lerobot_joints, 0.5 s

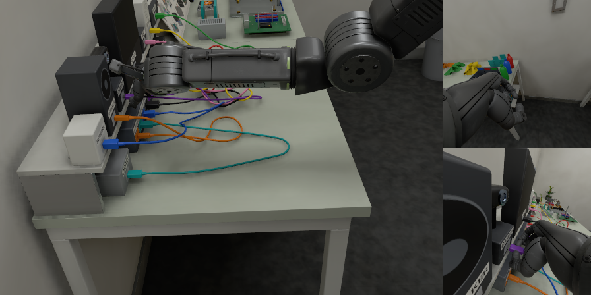R joints 22 27 23 59 -37 -60 110, 481 -677 894, 43 -40 -81, -46 -87 18, 1, tips 13 29 90, 15 48 92, 5 38 52, -9 37 47, -18 36 43. L joints 132 13 146 127 -70 -59 -120, 420 303 1042, 4 -50 -87, -100 -9 1, 4, tips 15 -27 91, 15 -51 92, 6 -36 62, -8 -34 56, -18 -33 50. Torso joints 822. Base. Camera 630 117 1317, -32 -75 -58, -90 43 -6
{"right_j1.pos": 21.7, "right_j2.pos": 26.8, "right_j3.pos": 22.6, "right_j4.pos": 58.9, "right_j5.pos": -37.3, "right_j6.pos": -60.0, "right_j7.pos": 109.7, "right_grip.pos": 2, "right_thumb_x.pos": 13.2, "right_thumb_y.pos": 29.0, "right_thumb_z.pos": 90.1, "right_index_x.pos": 15.3, "right_index_y.pos": 47.7, "right_index_z.pos": 91.8, "right_middle_x.pos": 5.3, "right_middle_y.pos": 38.5, "right_middle_z.pos": 52.5, "right_ring_x.pos": -8.5, "right_ring_y.pos": 36.9, "right_ring_z.pos": 46.9, "right_little_x.pos": -18.4, "right_little_y.pos": 35.7, "right_little_z.pos": 42.7, "left_j1.pos": 132.4, "left_j2.pos": 12.5, "left_j3.pos": 146.4, "left_j4.pos": 127.0, "left_j5.pos": -69.7, "left_j6.pos": -58.6, "left_j7.pos": -120.0, "left_grip.pos": 5, "left_thumb_x.pos": 14.6, "left_thumb_y.pos": -27.4, "left_thumb_z.pos": 90.7, "left_index_x.pos": 14.9, "left_index_y.pos": -51.3, "left_index_z.pos": 91.6, "left_middle_x.pos": 5.6, "left_middle_y.pos": -36.4, "left_middle_z.pos": 61.8, "left_ring_x.pos": -7.9, "left_ring_y.pos": -33.9, "left_ring_z.pos": 55.7, "left_little_x.pos": -17.7, "left_little_y.pos": -32.8, "left_little_z.pos": 50.2, "t1.pos": 822.1, "forward.pos": 0.0, "left.pos": 0.0, "turn_left.pos": 0.0}

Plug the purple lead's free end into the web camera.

{"right_j1.pos": 24.0, "right_j2.pos": 26.6, "right_j3.pos": 22.1, "right_j4.pos": 56.1, "right_j5.pos": -39.8, "right_j6.pos": -60.9, "right_j7.pos": 112.6, "right_grip.pos": 0, "right_thumb_x.pos": 20.1, "right_thumb_y.pos": 51.6, "right_thumb_z.pos": 75.7, "right_index_x.pos": 22.3, "right_index_y.pos": 25.2, "right_index_z.pos": 70.0, "right_middle_x.pos": 5.4, "right_middle_y.pos": 38.5, "right_middle_z.pos": 52.6, "right_ring_x.pos": -8.6, "right_ring_y.pos": 36.9, "right_ring_z.pos": 46.8, "right_little_x.pos": -18.0, "right_little_y.pos": 35.7, "right_little_z.pos": 42.8, "left_j1.pos": 132.3, "left_j2.pos": 12.6, "left_j3.pos": 146.4, "left_j4.pos": 126.9, "left_j5.pos": -69.7, "left_j6.pos": -58.6, "left_j7.pos": -120.0, "left_grip.pos": 5, "left_thumb_x.pos": 14.6, "left_thumb_y.pos": -27.4, "left_thumb_z.pos": 90.7, "left_index_x.pos": 14.9, "left_index_y.pos": -51.3, "left_index_z.pos": 91.6, "left_middle_x.pos": 5.6, "left_middle_y.pos": -36.4, "left_middle_z.pos": 61.8, "left_ring_x.pos": -7.9, "left_ring_y.pos": -33.9, "left_ring_z.pos": 55.7, "left_little_x.pos": -17.7, "left_little_y.pos": -32.8, "left_little_z.pos": 50.2, "t1.pos": 822.3, "forward.pos": 0.0, "left.pos": 0.0, "turn_left.pos": 0.0}
